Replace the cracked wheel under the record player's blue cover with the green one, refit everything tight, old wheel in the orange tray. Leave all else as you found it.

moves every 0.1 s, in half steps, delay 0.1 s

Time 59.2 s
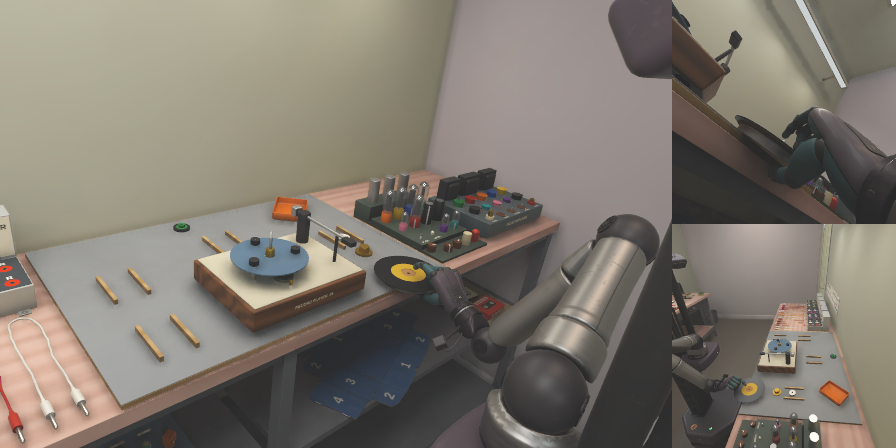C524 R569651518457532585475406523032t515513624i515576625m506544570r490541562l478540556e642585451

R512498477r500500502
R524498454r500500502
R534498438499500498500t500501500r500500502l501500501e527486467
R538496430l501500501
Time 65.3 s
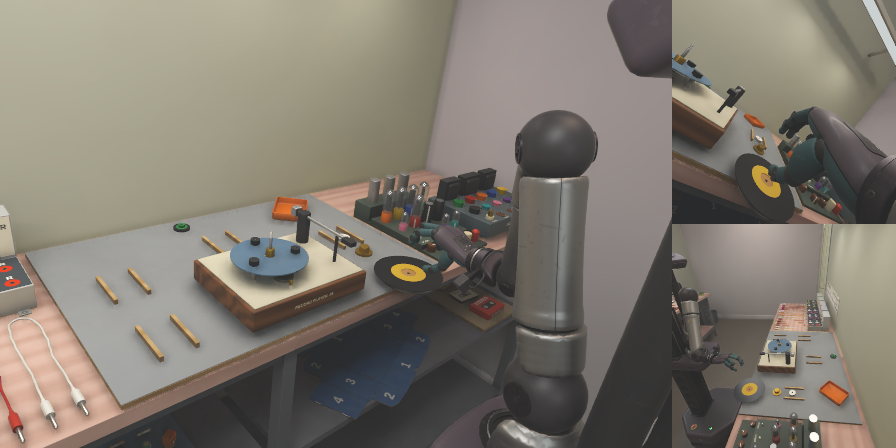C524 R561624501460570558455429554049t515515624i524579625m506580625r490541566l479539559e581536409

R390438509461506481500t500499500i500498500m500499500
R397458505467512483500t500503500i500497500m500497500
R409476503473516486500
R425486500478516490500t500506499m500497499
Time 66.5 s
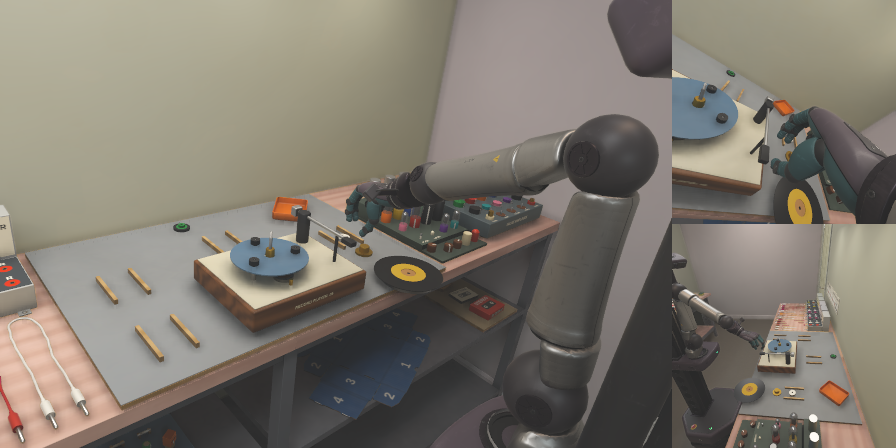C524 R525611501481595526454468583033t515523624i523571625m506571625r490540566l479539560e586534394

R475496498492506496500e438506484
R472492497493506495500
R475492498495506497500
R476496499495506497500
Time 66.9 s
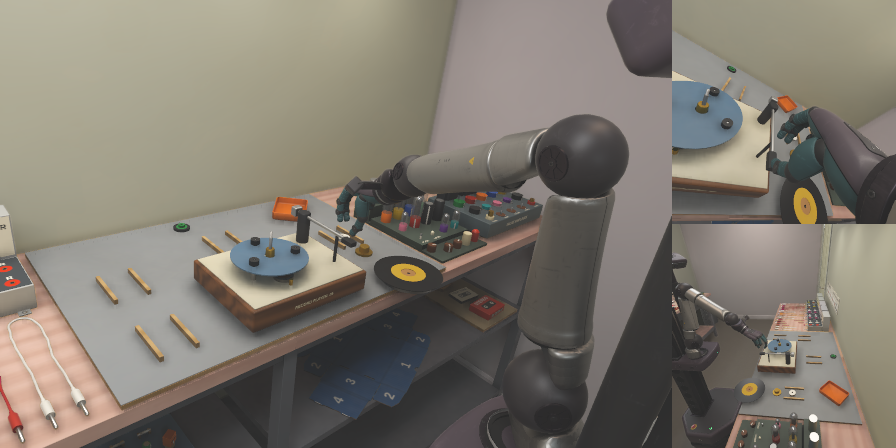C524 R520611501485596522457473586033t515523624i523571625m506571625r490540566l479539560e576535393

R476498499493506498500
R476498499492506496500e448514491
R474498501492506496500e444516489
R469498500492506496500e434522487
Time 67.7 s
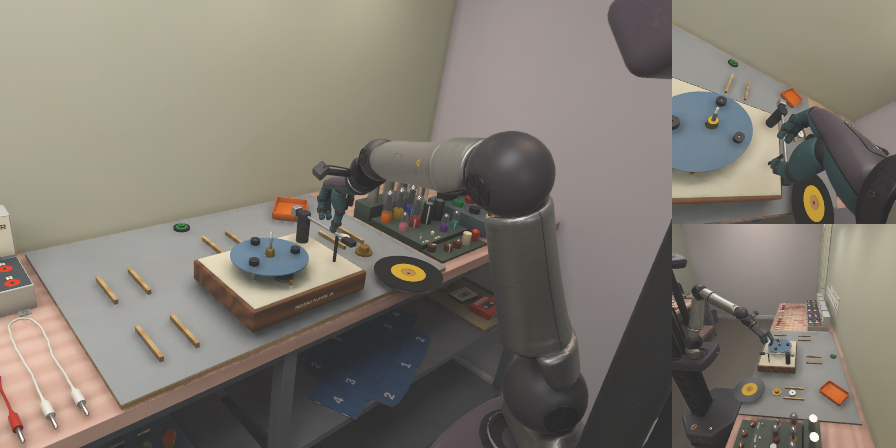C524 R508611501492599512464486592033t515523624i523571625m506571625r490540566l479539560e552543389

R425500498481514490500e328654500
R445524496486508493500e379626508
R465550498e430584506
R484566500
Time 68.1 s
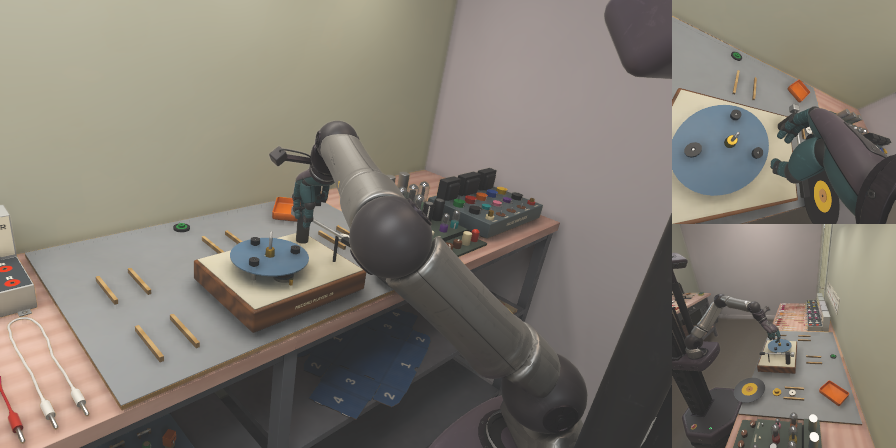C524 R495611500500600501472499596033t515523624i523571625m506571625r490540566l479539560e522566387

R496566501
R500564500501502502500
R502558499500504500500t500506500i500495500m500495500
R502540499500502500500t500512500i500489500m500489500
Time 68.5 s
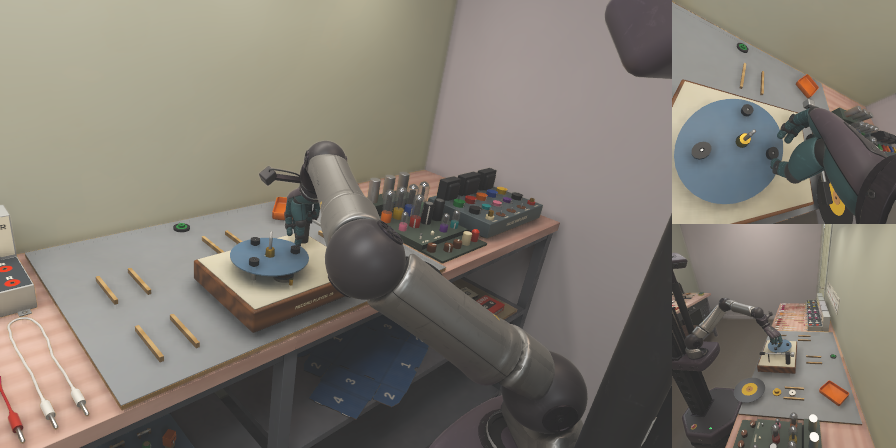C524 R492623500500600500472500596033t515523624i523571625m506571625r490540566l479539560e518573387

R503522500500498500500i500489500m500488500
Rt500504499i500499500m500498500l500500499
Rt501512496i499498499m499498498r500500498l500500498
Rt502524491i499494497m499492495r500500497l500500497
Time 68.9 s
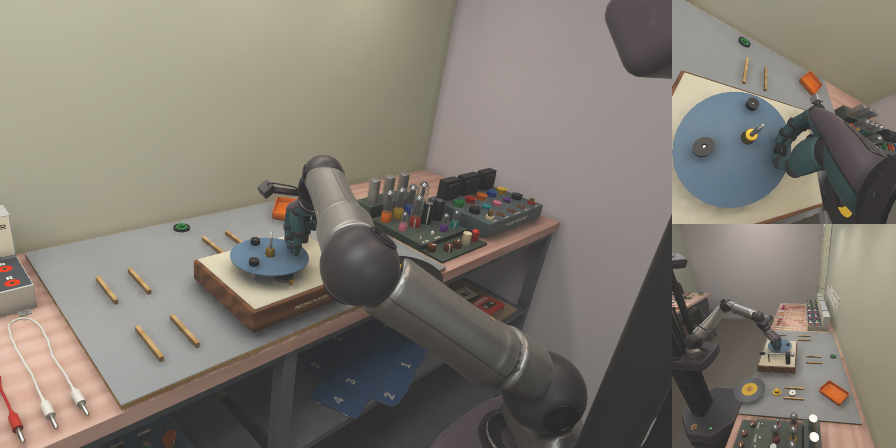C524 R492628500500600500472500596016t515530625i524561625m507562626r490540566l479539560e517574387

Rt503528488i498489496m499489494r500500497l501500497
Ri499492497r500500497
R504498502500496500500t502528489i499490497m500487495r500500497l501501498
R504498502500480500500r500500497l500500498
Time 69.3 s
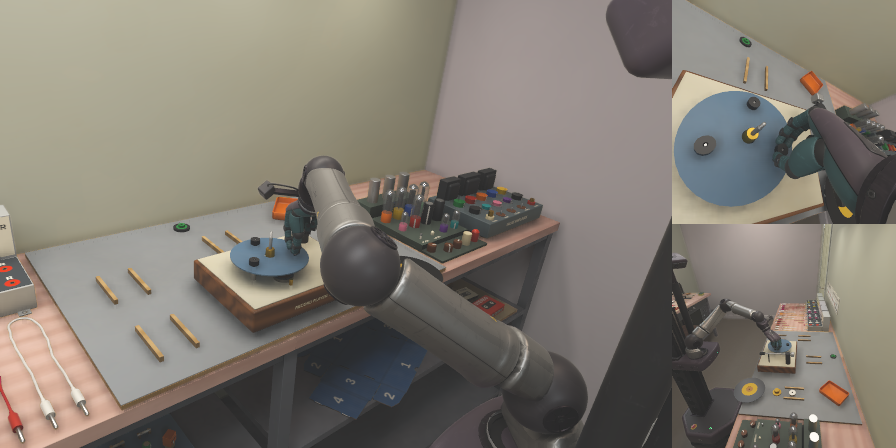C524 R492628499500600500472500596012t517533623i523559624m505562624r490540562l479540556e517574387

R503498503500460500500r500500497l500500498
R503498503501442502500t500527488i498491496l500500498
R503498503501436502500r500501497l500501498
R503498503501434502500
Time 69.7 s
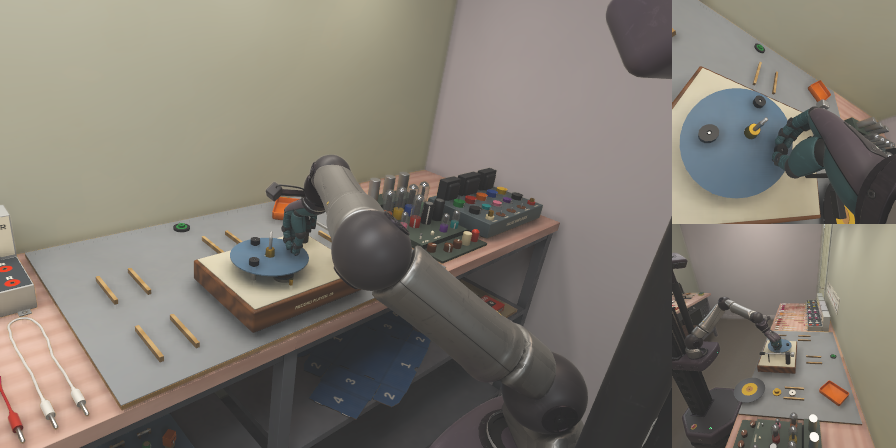C524 R492628499500600500455501589012t517533624i523558624m506561624r490540559l479540554e521568390

R504498505501438502500
R504498505501456502500r499501499l500501498
R503498503501476502500
hold
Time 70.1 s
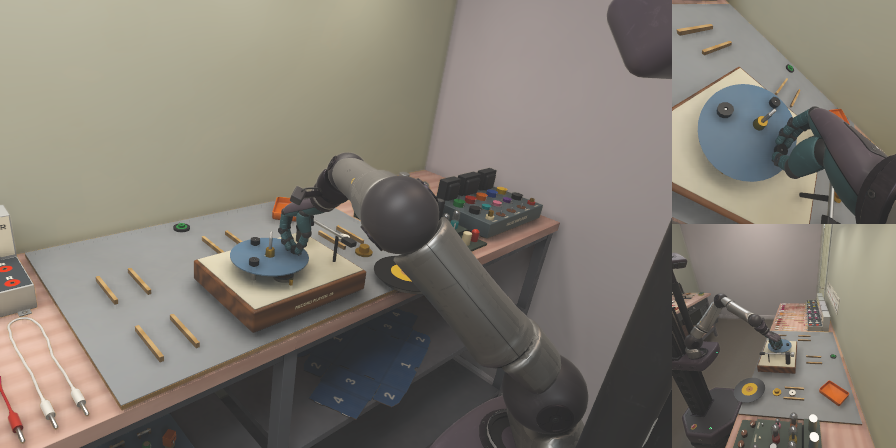C524 R492628499500600500427500568012t518533624i523559624m506561624r490541557l478541552e528560398

Rt498528488r500502499
hold
Rt498522492i499493498m500491496r500501500
R501496504500508500500t499508498i500498499m500497499r500499500
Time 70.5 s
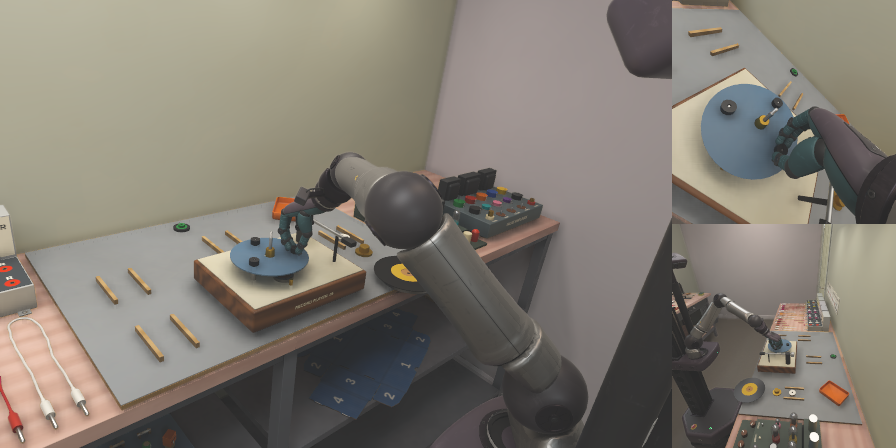C524 R492628499500600500425500566012t517533624i523559624m506561624r490543556l478542551e529559399

R501496504500514500500t500499500i500501500m500501500
R503496503500514500500t500497500i500503500m500503500r500499500
R507496505t500497499i500505500m500504500
R520498517
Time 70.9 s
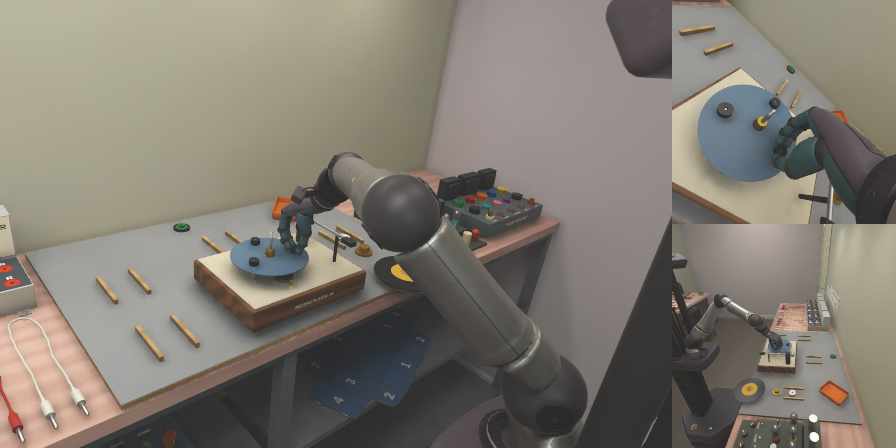C524 R492628500500600500428500570017t517529624i523560624m506562624r490542556l478542551e528560397

R536498527i500501500
R539498509i500499500e516484510
R529498476t500499500i500500501r500499502l500499501
R488496439t499499501i500502501m500501500r500499504l500499503
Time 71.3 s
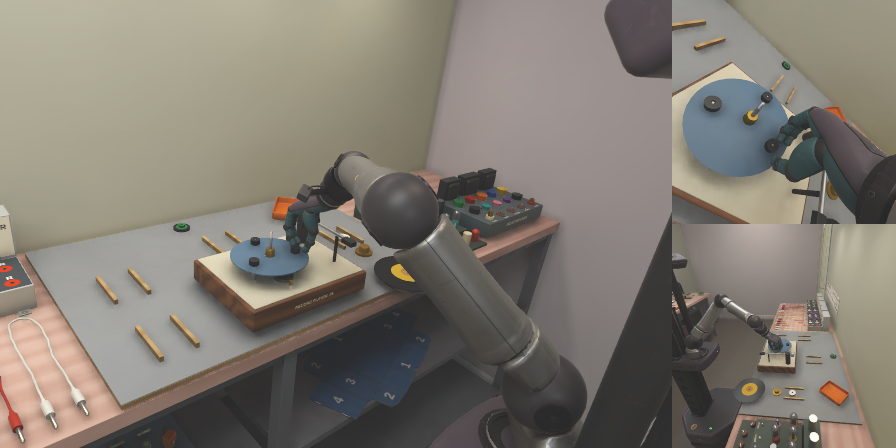C524 R496628503500600500429500571021t517528623i523563624m506566625r490542556l478542551e529560400

R451498426
R427502457
R432504502i500488498r500500502l500500502
R470502546i500497500m501492499
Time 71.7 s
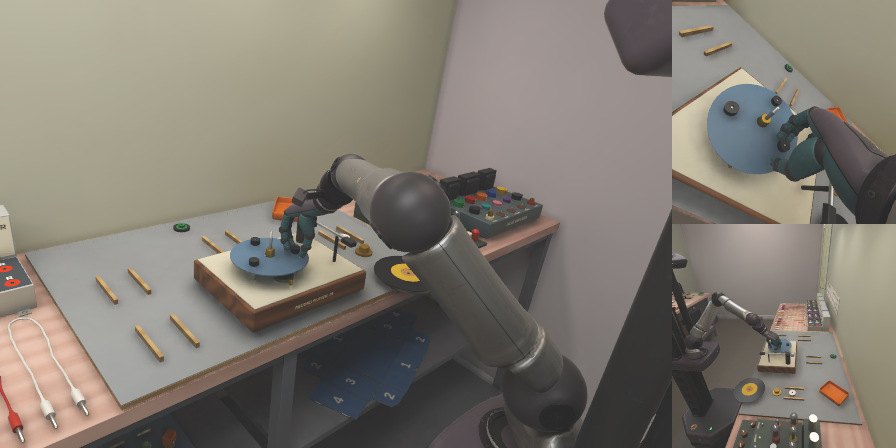C524 R492627495499600500430499571029t517527624i523567625m506573626r490541560l478541553e530558392

R513500562t499500500i500501500m500499500r500499503
R551498564r500499503l500500502
R567496556t498500500i500502500r500499503
R568496516r500500502
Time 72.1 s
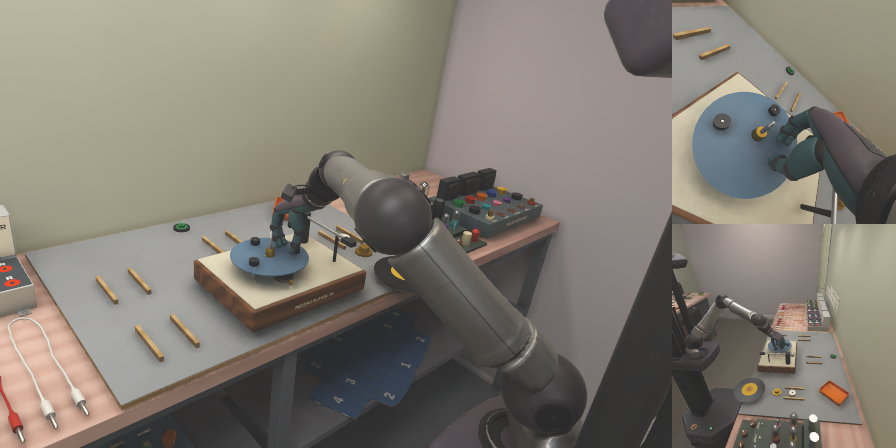C524 R489628502500600499429500570026t524525625i523566625m506567625r490540563l478541555e527562400

R551498465t487508499l501499503
R495500413t495505499
R453498406t499501499r500500501l501500501
R429500455t500501500l500499501
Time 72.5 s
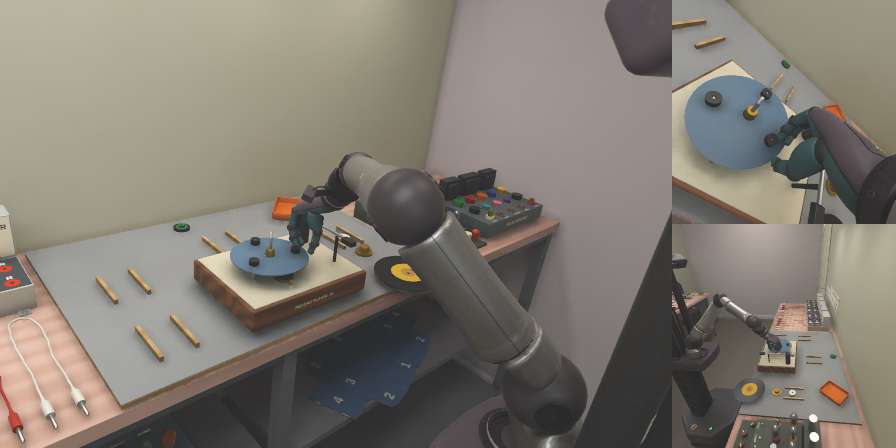C524 R498627500499600500430499571028t515526624i523571626m506567625r490540565l478540559e530558397

R434502505t501500500i500490499
R472502547i500498500m501492499
R513500562m500499500
R550498563i500501500
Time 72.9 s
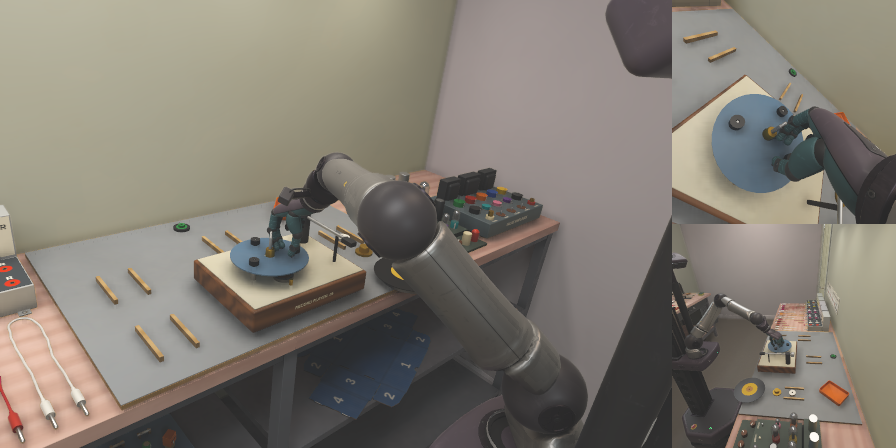C524 R487628497500600500429500571025t515527624i524566625m506567625r490540566l478539560e526562395

R567498556
R569498518t490501500
R554498468t487507500
R498498416t494505499e522470424
